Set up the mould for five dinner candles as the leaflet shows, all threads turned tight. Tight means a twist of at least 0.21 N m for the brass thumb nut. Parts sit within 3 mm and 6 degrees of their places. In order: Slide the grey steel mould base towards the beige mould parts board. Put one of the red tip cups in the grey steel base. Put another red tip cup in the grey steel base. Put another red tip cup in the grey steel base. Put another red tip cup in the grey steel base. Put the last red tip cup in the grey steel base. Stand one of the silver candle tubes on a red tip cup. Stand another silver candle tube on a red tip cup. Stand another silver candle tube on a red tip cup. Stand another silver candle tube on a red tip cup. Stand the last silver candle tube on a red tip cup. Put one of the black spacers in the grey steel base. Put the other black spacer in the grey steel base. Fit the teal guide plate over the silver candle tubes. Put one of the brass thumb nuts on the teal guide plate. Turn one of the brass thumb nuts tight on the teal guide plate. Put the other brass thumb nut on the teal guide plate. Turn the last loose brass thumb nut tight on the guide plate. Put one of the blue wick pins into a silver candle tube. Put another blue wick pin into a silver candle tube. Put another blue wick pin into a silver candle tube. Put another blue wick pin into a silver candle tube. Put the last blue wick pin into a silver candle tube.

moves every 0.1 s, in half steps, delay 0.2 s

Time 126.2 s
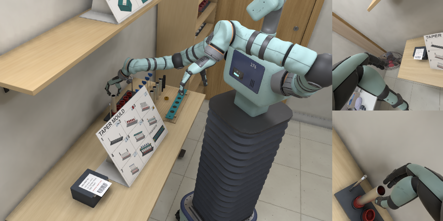C537 R437725579497600495400498506032t512517605i517562606m503562605e526690616 L525628450501600500586499550081t513510603i518411604m503410605e608591420

R578468538502474499500
R590472542502466499500
R596480541503464498500
R598488537503466498500
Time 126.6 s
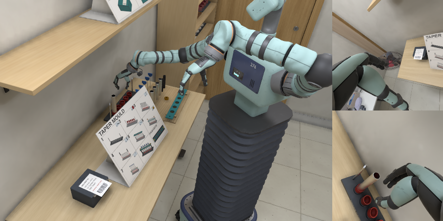C537 R452718588498600496401497488032t512517605i517562606m503562605e538686632 L526628451501600500586499550081t513510603i518411604m503410605e608591420

R599500535503468498500
R600512532503470498500
R594526526502476496500e590496526
R583542519501482497500e583510511
